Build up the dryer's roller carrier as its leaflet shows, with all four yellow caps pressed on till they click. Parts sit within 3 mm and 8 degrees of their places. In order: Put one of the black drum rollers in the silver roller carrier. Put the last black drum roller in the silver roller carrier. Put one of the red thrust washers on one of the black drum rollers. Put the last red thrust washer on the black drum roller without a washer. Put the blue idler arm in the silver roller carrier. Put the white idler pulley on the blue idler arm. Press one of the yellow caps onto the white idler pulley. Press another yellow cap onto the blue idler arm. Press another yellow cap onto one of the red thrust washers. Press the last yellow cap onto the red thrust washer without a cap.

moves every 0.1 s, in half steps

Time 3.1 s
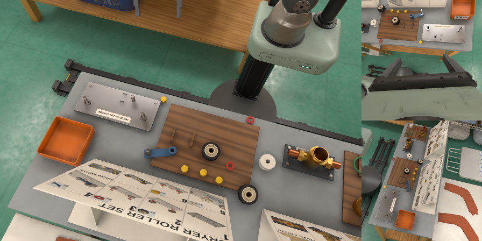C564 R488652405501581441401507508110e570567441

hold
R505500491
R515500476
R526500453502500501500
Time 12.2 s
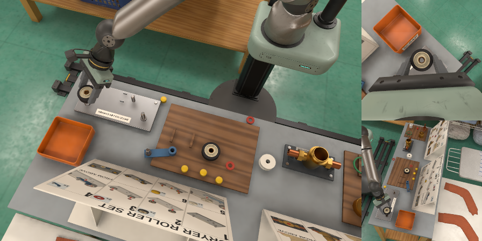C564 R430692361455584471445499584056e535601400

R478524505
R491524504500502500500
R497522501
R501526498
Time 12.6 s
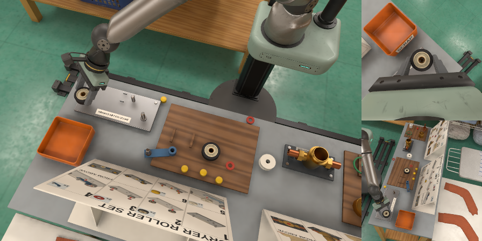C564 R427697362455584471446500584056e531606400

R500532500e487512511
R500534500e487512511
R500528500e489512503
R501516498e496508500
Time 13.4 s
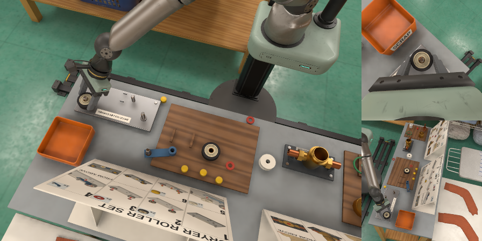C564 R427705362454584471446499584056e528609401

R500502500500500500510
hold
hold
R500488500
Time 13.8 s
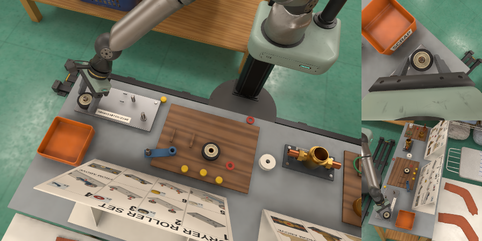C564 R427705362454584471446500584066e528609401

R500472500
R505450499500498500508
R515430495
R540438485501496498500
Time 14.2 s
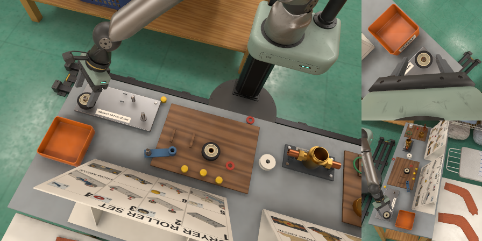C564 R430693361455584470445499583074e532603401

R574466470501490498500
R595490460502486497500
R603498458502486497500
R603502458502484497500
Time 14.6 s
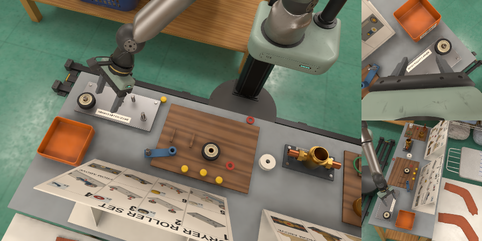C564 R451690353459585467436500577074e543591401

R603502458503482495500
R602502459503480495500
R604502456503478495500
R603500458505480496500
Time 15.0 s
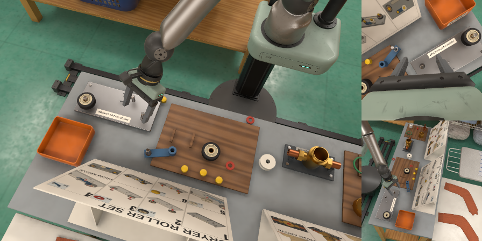C564 R471690345466587464427500568074e553584401

R603502458505480496500
R603502458505478496500
R602500459505480496500e537480501
R603500458502480497500e535482500
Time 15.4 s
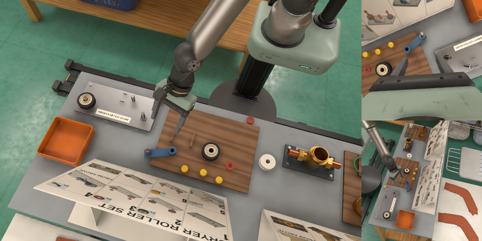C564 R497691334475589462416500554074e563578400

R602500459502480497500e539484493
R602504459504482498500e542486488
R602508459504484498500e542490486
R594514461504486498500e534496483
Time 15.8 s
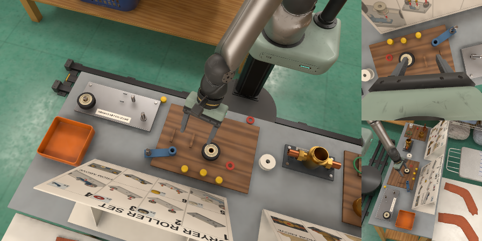C564 R520692325482590461409500542074e572575398

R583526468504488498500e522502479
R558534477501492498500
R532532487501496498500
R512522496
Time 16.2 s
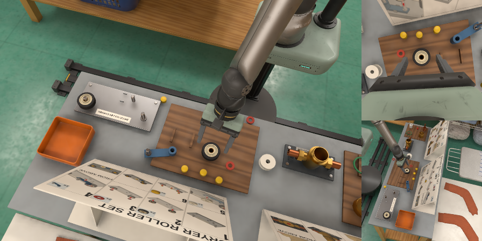C564 R531698321485591462407500538074e575577393

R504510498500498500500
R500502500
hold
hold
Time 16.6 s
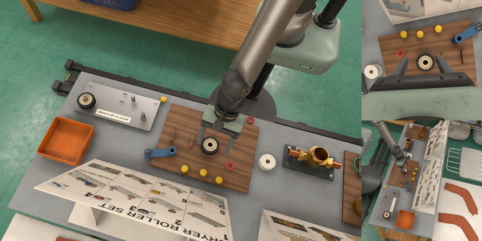C564 R531699321485591462407500537074e574577393

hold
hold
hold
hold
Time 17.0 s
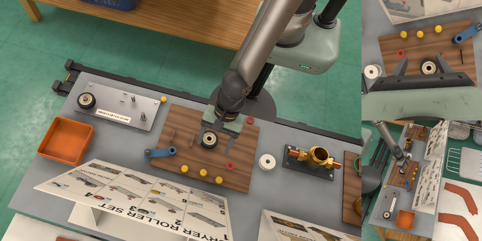C564 R531699321485591462407500537074e574577393

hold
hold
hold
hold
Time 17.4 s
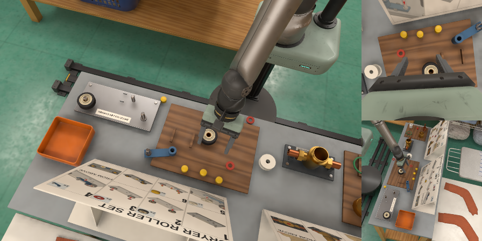C564 R531699321485591462407500537074e574577393

R497500512500502500500
R495502527500506500500
R493506542500512500500
R491510549500516500500
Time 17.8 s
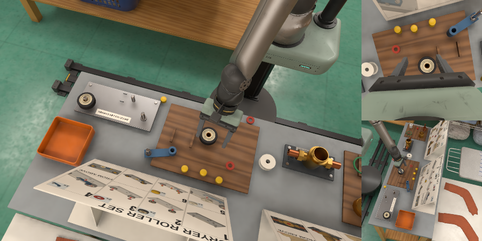C564 R530700328482591463410500543074e574576395

R492518540501516498500
R493526524503514499500
R496530510502510501500
R501526503
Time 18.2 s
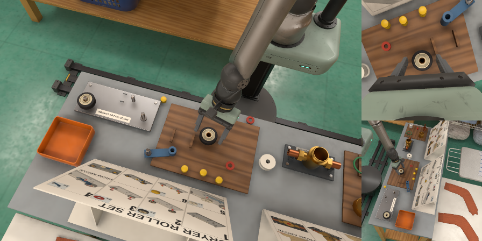C564 R529705333479591465414500551074e572577394

R499516502500500500500
hold
hold
hold
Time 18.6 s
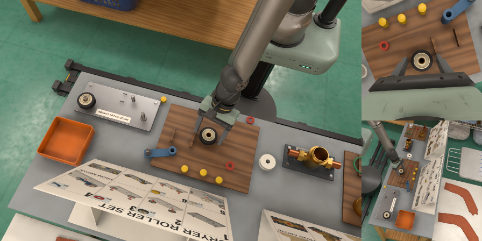C564 R528707333479591465414500551074e571578394

R500500500500500500469
hold
hold
hold
R500498500
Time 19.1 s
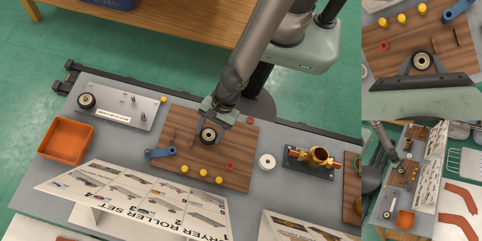C564 R529707333479591465414500551056e571578394

R500486500
R497470501500502500500
R491448504500504500500
R476436509500508500500
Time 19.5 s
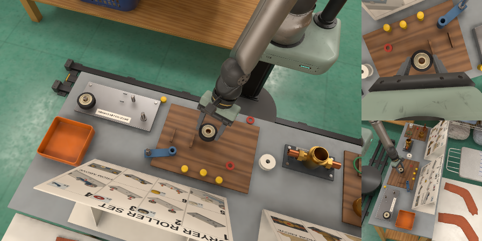C564 R527698333479591465415500553056e576575396

R454440518500512500500
R431452525500514500500
R417472529500516500500
R410488532500516500500
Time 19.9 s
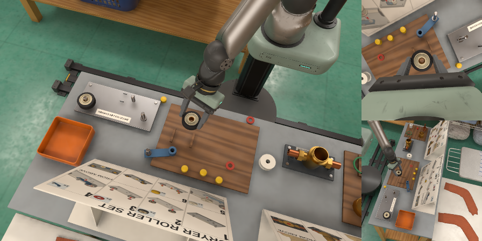C564 R514690338475591468420500561056e578573399

R409498534500516500500e458514500
R412500533500514500500
R421500529499512502500
R434502523499508502500
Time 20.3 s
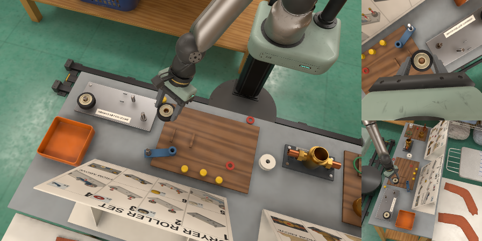C564 R494689345472591470427500569056e569576398

R454502518500506500500
R472504511
R486502503
hold
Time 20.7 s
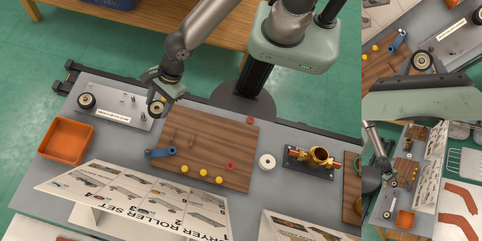C564 R487690348472591471429500571056e565578398

hold
hold
hold
R490500501
R476500502
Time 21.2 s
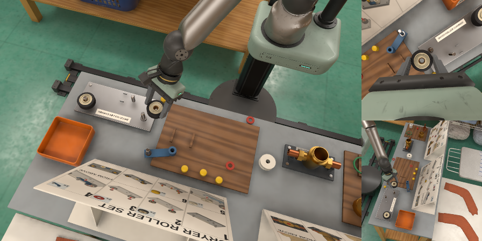C564 R485690348471591471429500571056e564578398

R461504502
R456506503
R460512504501500503500
R469518500
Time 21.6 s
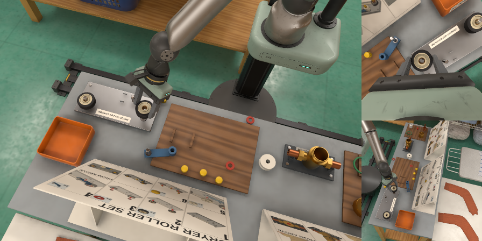C564 R477692348471591471429500571056e559582396

R484522500
R495520501
R499518502
R500520500
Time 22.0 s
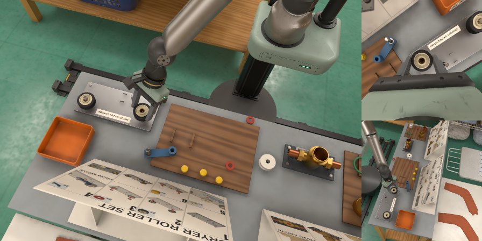C564 R475697348471591471429499571056e556585395

R500526500
R500530500
R500530500
R500524500
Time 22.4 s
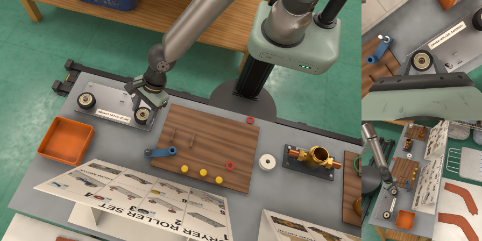C564 R475703348471591471429499571056e552588394

R500514500
hold
hold
R502502501500500500514
R502502501500500500511
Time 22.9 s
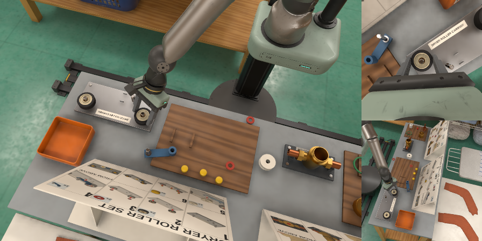C564 R475704348470591471429499571060e552588394

R500502500
hold
R500492500
R500476500
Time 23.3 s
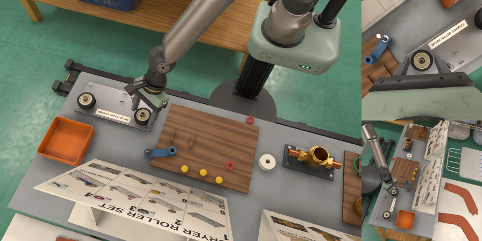C564 R475704348470591471429499571067e552588394

R500454500
R500432500e530472512
R516426500500498500475e540464520
R547436500501494498500
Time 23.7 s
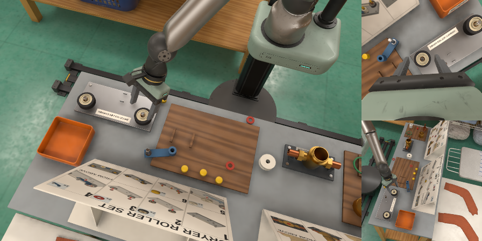C564 R477691348471591471429500570067e559582397

R572458502501490498500
R591482501500486500500
R599498502501484498500
R602500502501484498500
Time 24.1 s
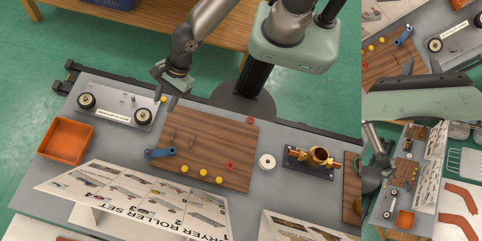C564 R493685349473591469423500564042e570573403

R601500503501482498500
R603502504501482498500
R602502502501480498500
R602500502501480498500
